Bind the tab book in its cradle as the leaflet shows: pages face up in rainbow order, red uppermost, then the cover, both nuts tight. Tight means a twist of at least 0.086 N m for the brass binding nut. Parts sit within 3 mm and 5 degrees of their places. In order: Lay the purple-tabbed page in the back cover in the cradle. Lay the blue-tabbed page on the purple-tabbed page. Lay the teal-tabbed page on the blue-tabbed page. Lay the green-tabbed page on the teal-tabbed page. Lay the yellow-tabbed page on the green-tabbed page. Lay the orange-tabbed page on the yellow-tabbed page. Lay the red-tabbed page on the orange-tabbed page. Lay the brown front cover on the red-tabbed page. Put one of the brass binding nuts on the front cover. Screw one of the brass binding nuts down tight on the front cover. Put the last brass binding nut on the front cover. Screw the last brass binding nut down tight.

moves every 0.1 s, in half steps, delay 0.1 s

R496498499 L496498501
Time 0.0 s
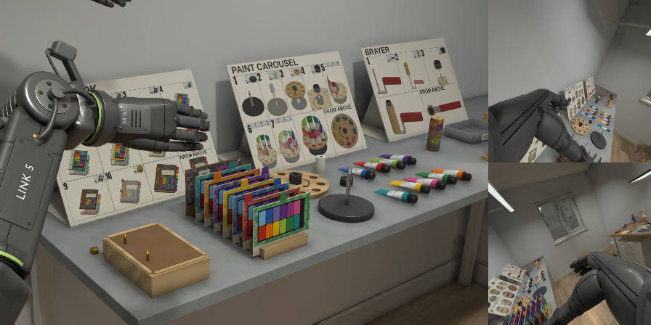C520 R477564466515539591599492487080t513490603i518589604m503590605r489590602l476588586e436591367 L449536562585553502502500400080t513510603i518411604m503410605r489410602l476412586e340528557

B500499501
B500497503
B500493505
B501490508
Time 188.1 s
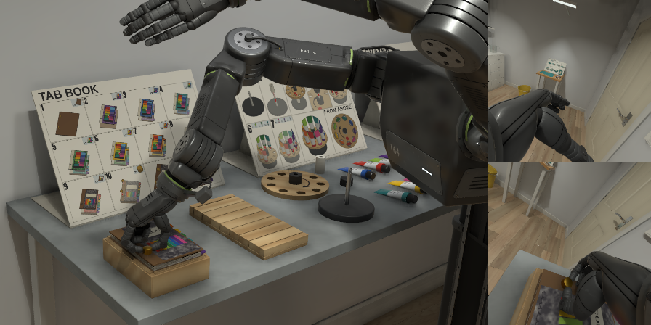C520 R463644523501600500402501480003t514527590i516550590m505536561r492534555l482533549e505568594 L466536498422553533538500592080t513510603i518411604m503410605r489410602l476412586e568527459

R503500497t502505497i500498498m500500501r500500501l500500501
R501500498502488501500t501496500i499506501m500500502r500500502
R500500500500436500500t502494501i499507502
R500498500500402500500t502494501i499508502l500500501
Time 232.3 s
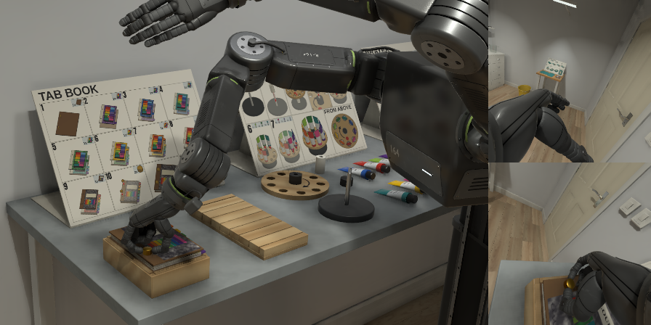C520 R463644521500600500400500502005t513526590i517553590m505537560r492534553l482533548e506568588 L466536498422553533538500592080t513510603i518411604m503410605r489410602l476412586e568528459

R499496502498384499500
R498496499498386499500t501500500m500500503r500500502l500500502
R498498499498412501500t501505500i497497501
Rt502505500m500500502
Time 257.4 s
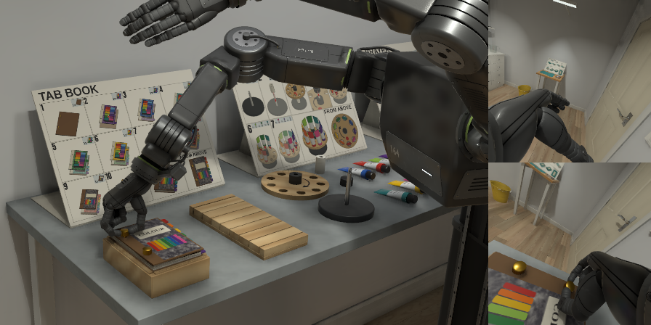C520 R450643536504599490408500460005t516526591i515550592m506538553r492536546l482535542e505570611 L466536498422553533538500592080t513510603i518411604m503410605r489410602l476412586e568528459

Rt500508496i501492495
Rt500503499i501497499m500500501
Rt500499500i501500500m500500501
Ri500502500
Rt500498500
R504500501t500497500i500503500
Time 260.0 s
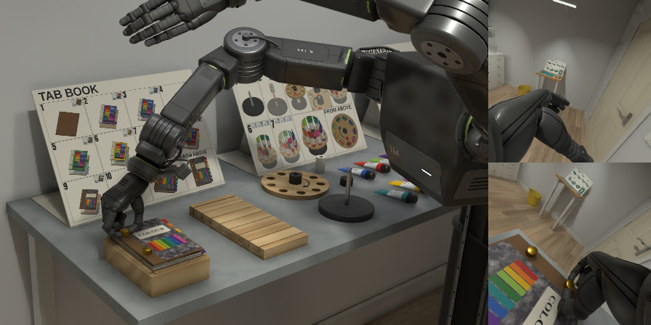C520 R450643537500600500425500434005t515525591i515551592m506536562r492534555l482533550e505570611 L466536498422553533538500592080t513510603i518411604m503410605r489410602l476412586e568528459

R504498501500580500500t502515492i503485490m500500497r500500498l501500498e497488456
R504498501502584501500t503520489i505481487
R506498502502586501500i504482487m500500497r500500498l501500498
R506498500502586501500t503520488i504480486m500500497r500500498l500500498
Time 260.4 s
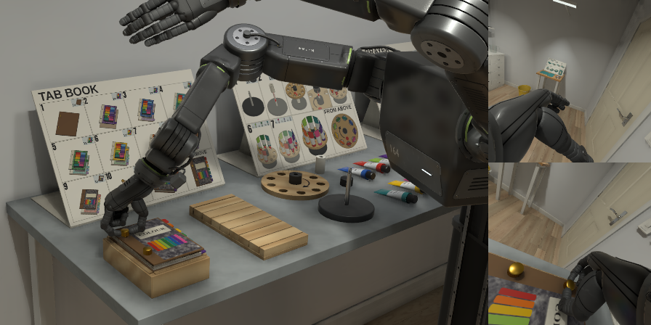C520 R450643537501600500402501478004t515526590i516550591m506537560r492534554l482533548e505567604 L466536498422553533538500592080t513510603i518411604m503410605r489410602l476412586e568527459

R504500499500580500500r500500498
R504500499500556500500m500500497r500500498l500500498
hold
Rt501520488m500500497r500500498l500501498
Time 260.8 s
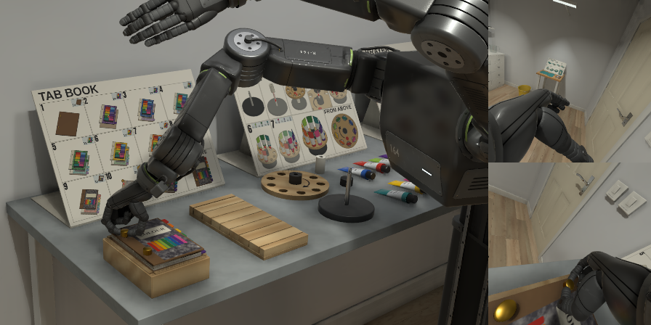C520 R451643537500600499403500525004t516527590i515550592m506537557r492534551l482533546e505568595 L466536498422553533538500592080t513510603i518411604m503410605r489410602l476412586e568527459

hold
Rm500501498r500500498l500501498
Rt500515492i503484490l500500499
R504500501500504500500t500506497i501494497m500500501r500501500l500499500
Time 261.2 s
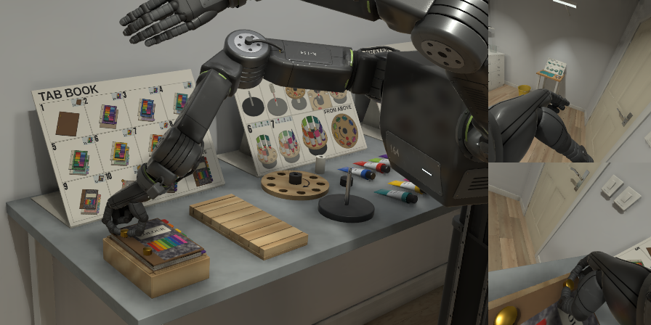C520 R451643537500600500404500529004t516527590i515550592m506537553r492534549l482534544e505569594 L466536498422553533538500592080t513510603i518411604m503410605r489410602l476412586e568527459

R504500501500500500500t500499500i500501500r500500501l500500501
R502500501500466500500t500498500l500500501
R502498501500424500500i500502500
R501496502500396500500t500497500i500502500
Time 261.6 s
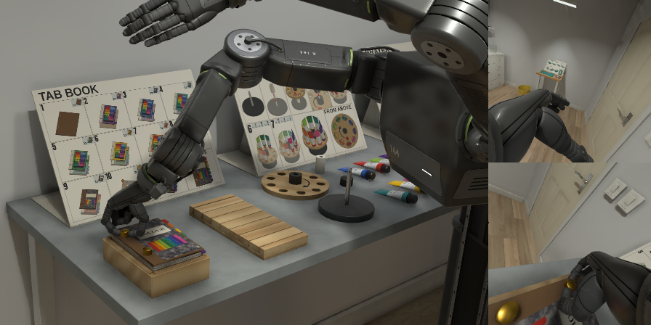C520 R451643537500600500402500518006t516525590i515552592m506537554r492534550l482534545e505569595 L466536498422553533538500592080t513510603i518411604m503410605r489410602l476412586e568527459

R499496502500386500500t500495500i499506499m500500501r500500501l500500501
R499496502498386501500t499497500m500500504r500500502l501499502
R498496499498392501500t499502500i500498499m500500508r500500506l501499505
R498496499497424503500t499505500i500495500
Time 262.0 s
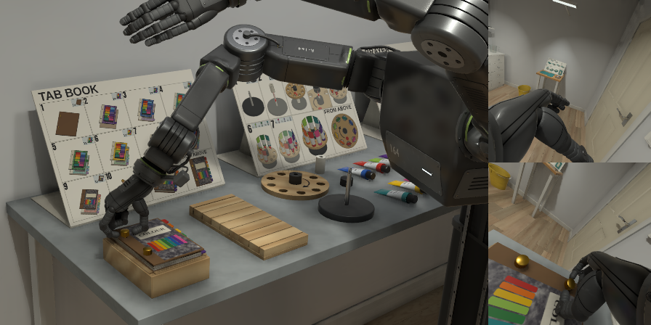C520 R451643537501600501412502452013t515521590i514557591m506537557r492533551l482533546e505568607 L466536498422553533539500592080t513510603i518411604m503410605r489410602l476412586e568527459

Rl500500503e500508508
Rt500504500i501495500
R502498501498502499500t500501500i501495500
R502498501501532498500t499499499i500498499
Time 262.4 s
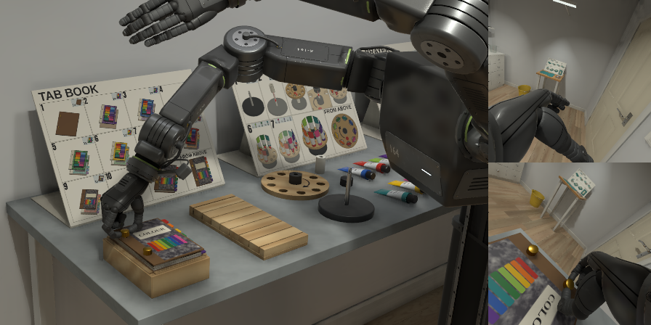C520 R450643537500600500427500432005t515526591i515551592m506537562r492533556l482533550e505569611 L466536498422553533538500592080t513510603i518411604m503410605r489410602l476412586e568528459

R502496501501570498500t501508496i502491495m500500498r500500498l500500499
R502496501500598500500t502516491i503485490m500500497l500500498
R504496501499608502500t503520489i504483488r500500497
R504496499501612502500m500500497l501500498
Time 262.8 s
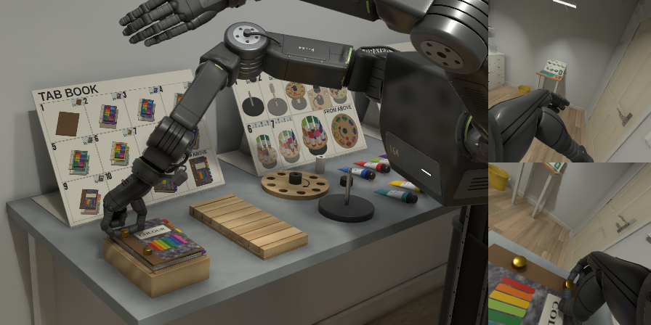C520 R450643537502600500405501468004t514526590i516550591m506537560r492533554l482533549e505567606 L466536498422553533538500592080t513510603i518411604m503410605r489410602l476412586e568528459

R504498499501610502500t503518491i503483490r500500498
R506498500501584502500t501508496i502492496m500500499r499500500
R506500500501546502500t500499500i501500500m500500502r500500501l499500501
R504500499502488501500t500498500i500501500m500500502
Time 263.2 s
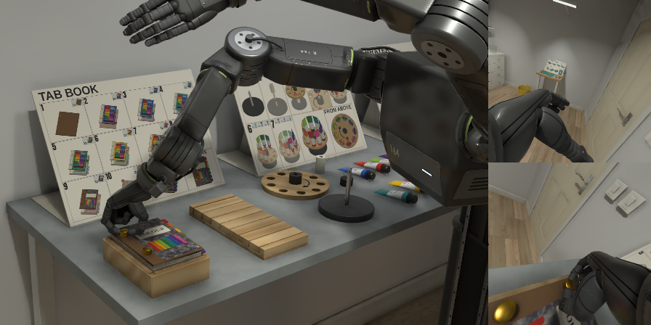C520 R451643537500600499404500526004t514527590i516550592m506537558r492533552l483533547e505568595 L466536498422553533538500592080t513510603i518411604m503410605r489410602l476412586e568528460

R502498501500436500500t500497500i499502500
R502496501500402500500t500497500i499502499e500488568
R501496502500388500500t500497500i499503499
R499498502500388500500t500499500
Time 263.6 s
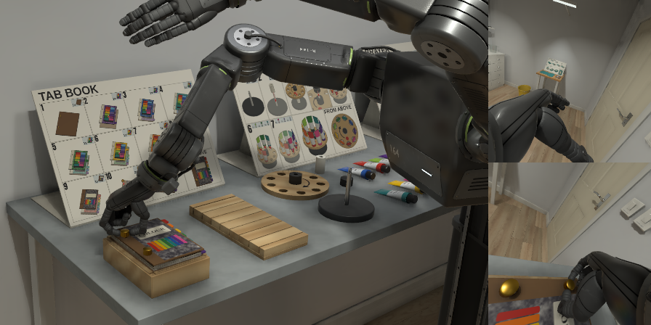C520 R451643537500600500401501489009t514523590i515553591m506537560r492533553l482533548e505567600 L466536498422553533539500592080t513510603i518411604m503410605r489410602l476412586e568528459

R498496501498392501500
R498496499496414501500t501505500i500496500m500500502r500500502l501500502
hold
R502500501498482501500
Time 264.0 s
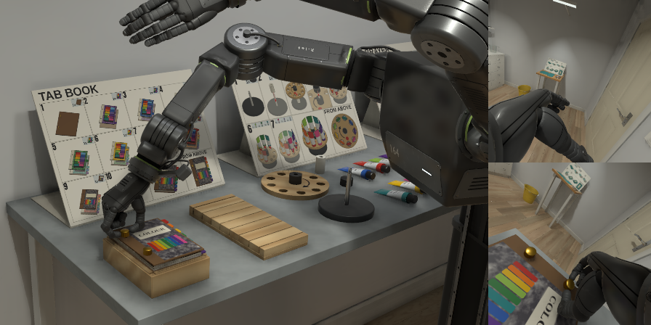C520 R450643537501600501424501435007t514524590i515553591m506537561r492533554l482533549e505568609 L466536498422553533538500592080t513510603i518411604m503410605r489410602l476412586e568527459

R502498499499498502500t500501500i500501500
R502498501500522500500t501506497i501493497m500500499r499500499l500500499e498502491
R502498501501560498500t502513493i503486492m500500497r500500498l500500498e497498479
R502498501500590500500t503519489i504481488r500500497
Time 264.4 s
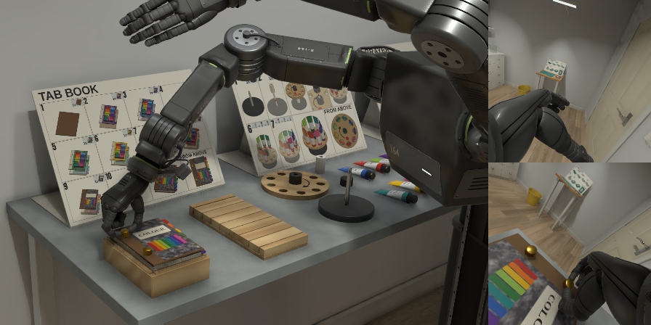C520 R450643537501600500422501438004t514527590i515551591m506537561r492533555l482533550e505569610 L466536498422553533538500592080t513510603i518411604m503410605r489410602l476412586e568527459

R502496499499606502500m500500497l501500498
R504496499499612502500t503520489i504481488m500500497r500500498l501500498
R504498499501612502500t503520488r500500498
R504500499502594501500t502511494i502490494m500500499r500500499
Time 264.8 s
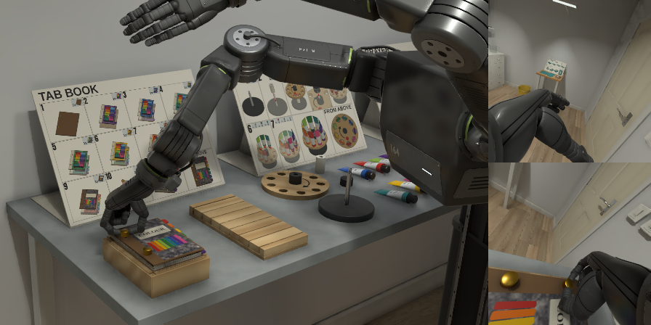C520 R450643537501600499400501497003t514527591i515550592m506537557r492533552l483533547e505568603 L466536498422553533538500592080t513510603i518411604m503410605r489410602l476412586e568527459

R505502497502560501500t500500499i500500499m500500502r500500501l500500501
R504502499500506500500t500499500i500501500
R502500499500450500500t500498500i499502500
R502498501500410500500t501497501i500502500
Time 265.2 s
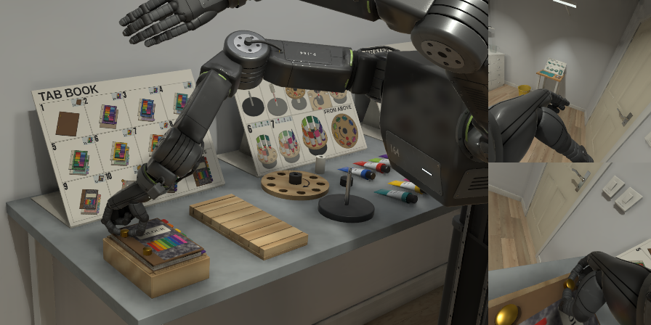C520 R451643537500600500403500524005t514526590i515552592m506537559r492533553l483533548e505569594 L466536498422553533538500592080t513510603i518411604m503410605r489410602l476412586e568527459

R501496502500390500500t500497500i499503500
R501496502499386502500t500497500i500503500
R499496502498388501500t500499499
R498496499498404501500t501505500i501495500m499500504r500500503l500500502
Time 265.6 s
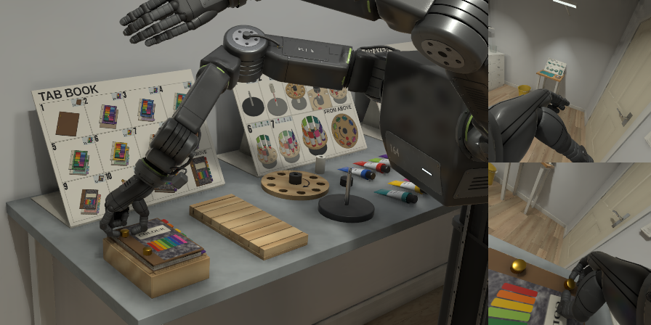C520 R451643537501600501408501460011t514522590i515555592m506537559r492533553l483533548e505568606 L466536498422553533539500592080t513510603i518411604m503410605r489410602l476412586e568527459

R498496499498442501500i500495500
R500498500498476501500t500504500i500495500l500500502
R502500501t500501500i500500499
R502498501500516500500t500504497i501493496m500500499r499501499
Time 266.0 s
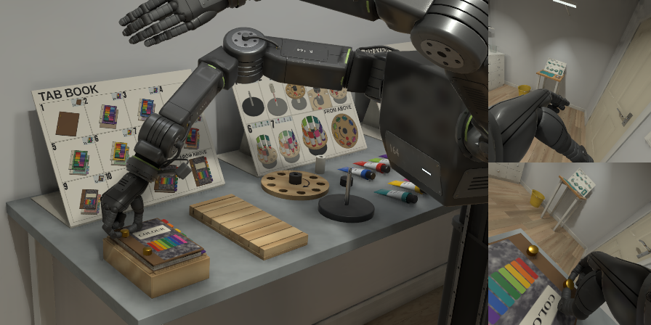C520 R450643537500600500427500432005t515526591i515552592m505537562r492533556l482533550e505570611 L466536498422553533538500592080t513510603i518411604m503410605r489410602l476412586e568527459

R502498501500552500500t501512493i503486491m500500497r500500498l500500498
R502496501500586500500t502519489i504480487r500500497
R502496499500604500500i504482488m500500497e497486441
R504496499499610502500t503520489i504481488m500500497r500500498l501500498
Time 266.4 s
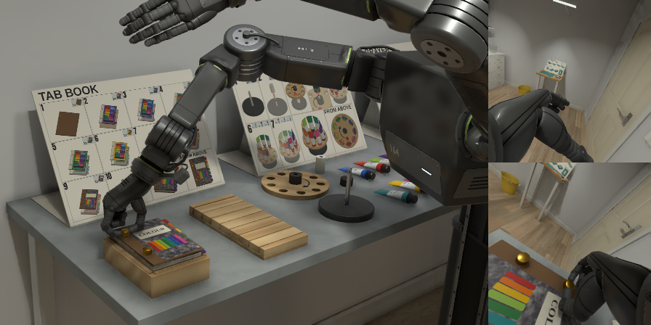C520 R450643537501600500408501460004t514527590i516550591m505537560r492533553l482533548e505568608 L466536498422553533538500592080t513510603i518411604m503410605r489410602l476412586e568527459

R504498499501612502500t503520488i504481487r500500498
R506500500501600502500t502513493i502488493m500500499r500500499l500500499
R506500500502566501500t501502499i501498499m500500501r500500501l500500501
R506500500500518500500t500499500i500501500m500500502
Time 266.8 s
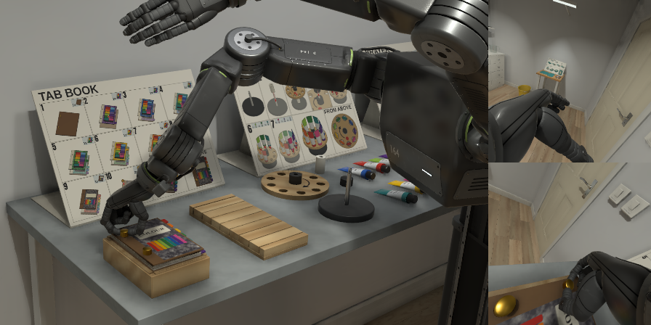C520 R451643537500600500403500523004t514527590i517550592m505537557r492533552l482533547e505568596 L466536498422553533538500592080t513510603i518411604m503410605r489410602l476412586e568528460

R504500499500460500500t500498500i498502500l500500501
R502500501500416500500t500497500i499502500
R501498502500392500500t500497500i499502499e500494570
R499496502500386500500t500497500i499503499
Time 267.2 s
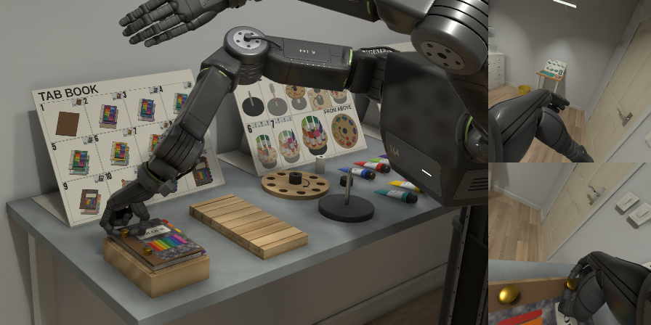C520 R451643537500600500400500506007t514525590i516552592m505537559r492533553l482533548e505568599 L466536498422553533538500592080t513510603i518411604m503410605r489410602l476412586e568528459

R500496500498388501500t500499500
R498496499498400501500t501504500i500497500m500500503r500500503l500500502
R498496499497434503500
R500498500498470501500t501504500
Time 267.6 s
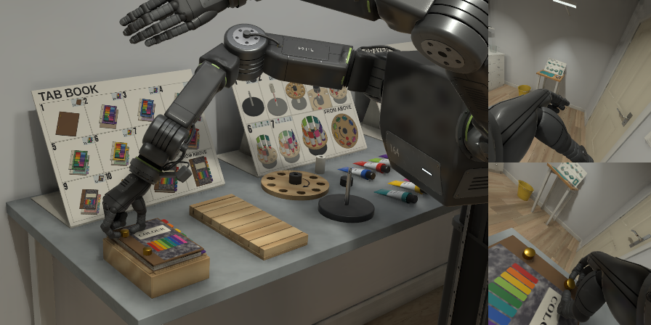C520 R451643537501600501422501437008t514524590i515553591m505536561r492533554l482533549e505568609 L466536498422553533538500592080t513510603i518411604m503410605r489410602l476412586e568527459

R502498501498494501500t500503500i500495500
R502498499498510499500t501503498i501496498r500501500
R502498501501544498500t501509495i502490494m500500498r500500498l500500498e498502485
R502498501501578498500t502514492i503486491m500500497l501500498
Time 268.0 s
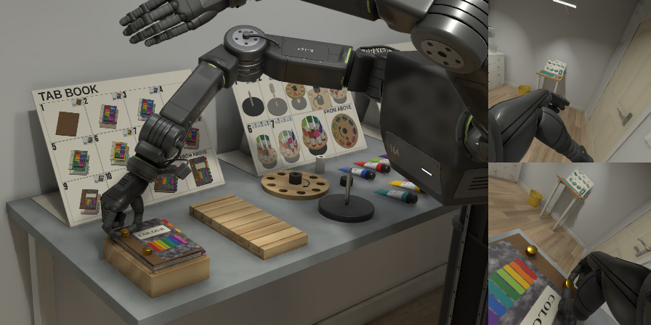C520 R450643537500600500424500435004t514526590i515551592m505536562r492534556l482533550e505569610 L466536498422553533538500592080t513510603i518411604m503410605r489410602l476412586e568527459

R504496499500602500500t502515492r500500497
R504496499501610502500t502516491i503485490m500500497l501500498
R504496499501612502500t503518490i504483489r500500498
R504498499501604502500t503519489i503482488m500500497r500500498l500500498
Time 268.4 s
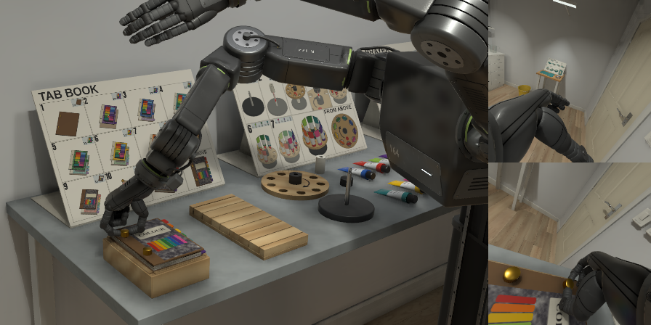C520 R450643537501600500401501489003t514527590i516550591m505537558r492534553l483533547e505568604 L466536498422553533538500592080t513510603i518411604m503410605r489410602l476412586e568528459

R504498499501570502500t504520488i504481487r500500498l500500498
R502498499501534502500m500500497r500500498
R502498499
Rm500500498r499500498l500501498
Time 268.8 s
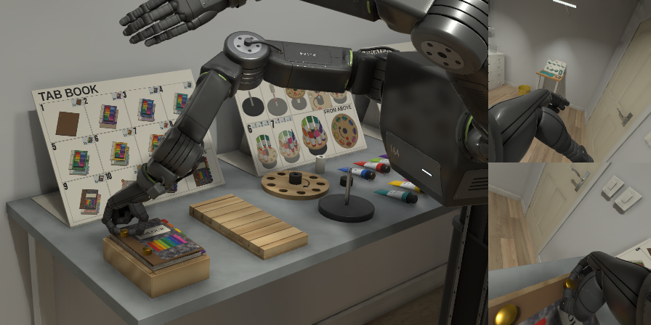C520 R451643537500600500404500528003t513527590i515550591m505537555r492533550l483533545e505570595 L466536498422553533538500592080t513510603i518411604m503410605r489410602l476412586e568528460

hold
R502498499500502500500t503515492i503485491m500501499r500500499l500500499
R502500499500504500500t501505498i501495498m500500501r501500501l500499501
R502500499500496500500t500499500i500501500m500500501
R502500499500460500500t500498500r500500501
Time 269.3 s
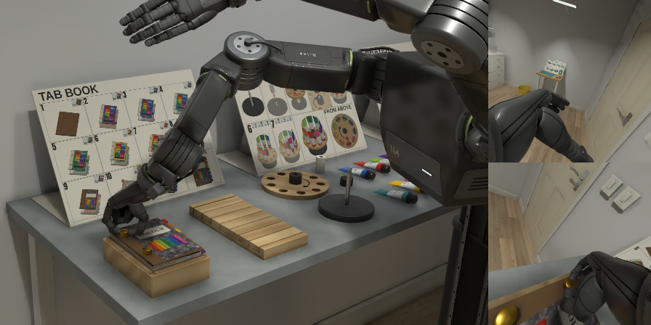C520 R451643537500600500404500530003t513527590i515550592m505537554r492533549l482533544e505570594 L466536498422553533538500592080t513510603i518411604m503410605r489410602l476412586e568528460

R502498499500422500500t500497500i499502500
R502496501500396500500t500497500i499502500
R502496501500386500500t500496500i499505500m500500502r500500501l500500501
R499496502500386500500t501498500m500500504r500500503
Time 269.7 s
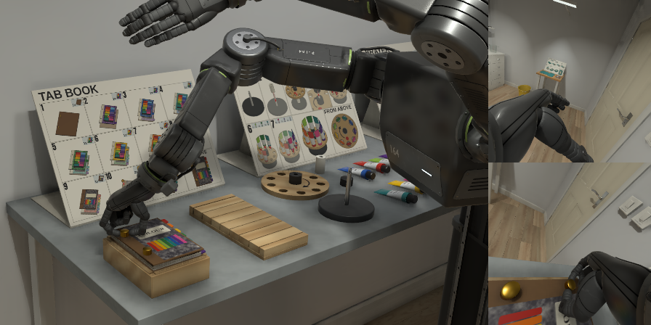C520 R451643537500600500400500492008t513524590i515553592m505537554r492533550l482533545e505569602 L466536498422553533538500592080t513510603i518411604m503410605r489410602l476412586e568528459

R498496499498394501500t502502500i501497499m500500508r499501505l500500505
R498496499496428501500t502505500m500500506
R500498500i501495500
Rt500504500i500495500r500500501
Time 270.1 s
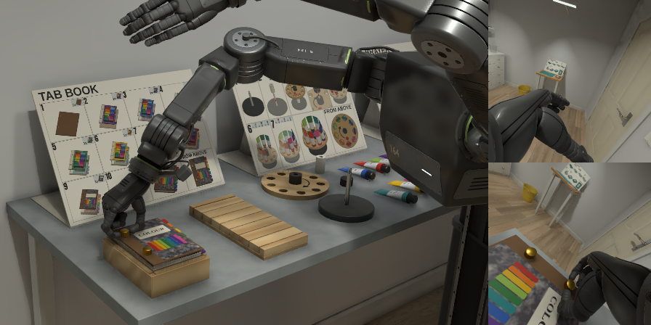C520 R450643537500600501424501435008t514524590i515553591m505536561r492534554l482533549e505570611 L466536498422553533538500592080t513510603i518411604m503410605r489410602l476412586e568528459

R502498501500506500500t500500499i500498499
R502498501500538500500t501508496i502491495m500500498r500500499l500500499
R502498501500572500500t502516491i504484489m500500497r500500497l501500498
R502496501500598500500t502519489i503482488
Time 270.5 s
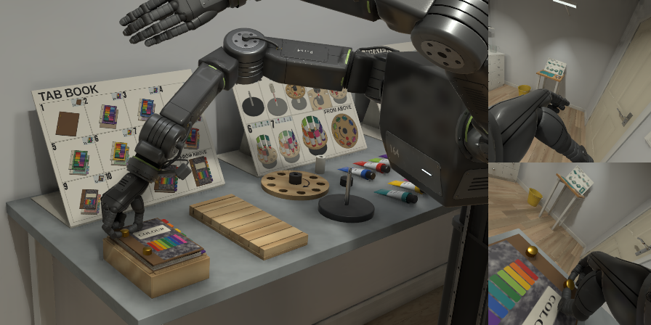C520 R450643537501600500422501437004t515526590i515551591m505537562r491534555l482533550e505570611 L466536498422553533538500592080t513510603i518411604m503410605r489410602l476412586e568528459

R504496499501608502500m500500497l501501498
R504498499501612502500t502520488i504481487r500500498l501500498e498500423
R504498499501608502500t502517491i502484490l500500499
R506500500502580501500t501506497i500493497m500500501r500500499
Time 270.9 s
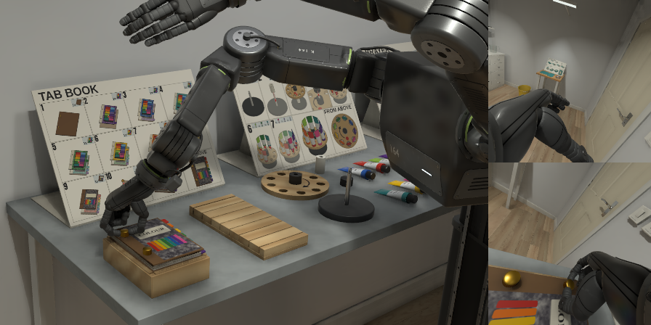C520 R450643537501600500400501495004t514527590i516551591m505537558r492534552l483533547e505568601 L466536498422553533538500592080t513510603i518411604m503410605r489410602l476412586e568528459

R506500500502542501500t501499500i499500500r500500501l500500501
R504500499500484500500t500498500i499501500
R504500501500432500500t500497500i500502499
R501498502500398500500t500497501i500502500
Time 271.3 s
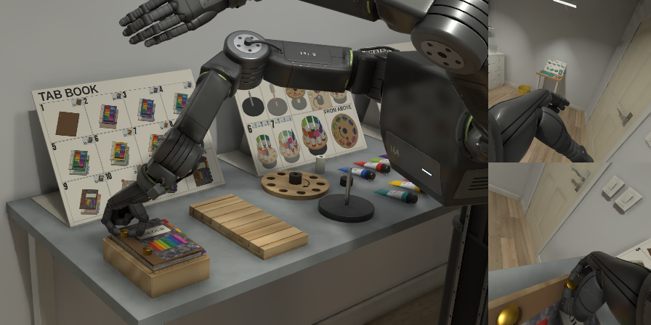C520 R451643537500600500403500525005t514526590i515552592m505537559r492534552l482533547e505569595 L466536498422553533538500592080t513510603i518411604m503410605r489410602l476412586e568527459

R501496502500386500500t500497500i500503500e502492569
R499496502498386501500t500499500i500503500
R498496499498390501500t500501500i500499500m500500504r500500503l500500503
R498496499498420501500t500505500i500495500
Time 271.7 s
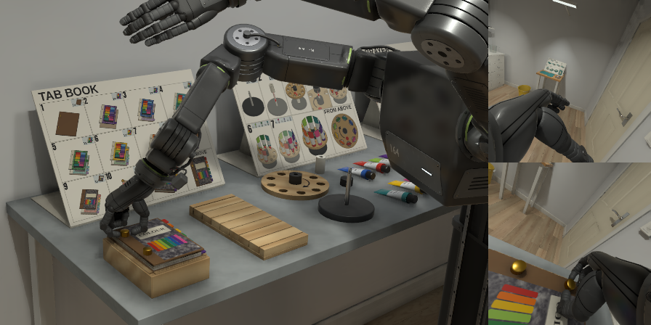C520 R451643537501600501408501461010t514523590i515555592m505537559r492534553l482533547e505568606 L466536498422553533539500592080t513510603i518411604m503410605r489410602l476412586e568527459

R498498499i500495500m500500503l500500502
Rt500504500i500495500
R502498501498500499500t500499499i500499499
R502498501500530500500t501508495i502491495m500500498r500500499l500500499
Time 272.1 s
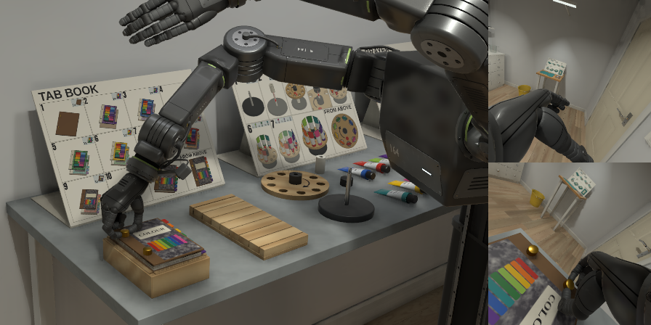C520 R450643537500600501427500432005t514526591i515551592m505536562r492534555l482533550e505569610 L466536498422553533538500592080t513510603i518411604m503410605r489410602l476412586e568527459

R502498501500566500500t502516491i503485490m500500497r500500497l500500498
R502496501500594500500t503520489i504482488l501500498
R504496499499608502500m500500497l501500498
R504496499501612502500t503520488i504481487m500500497r500500498l501500498
